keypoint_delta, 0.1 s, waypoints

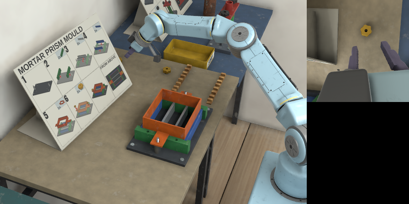R -80 1024 1570, -58 80 15, 25 0 97, 50. Camera 1893, 1 63 78, 100 -2 0

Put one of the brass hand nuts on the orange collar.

R488515513500498493494498495
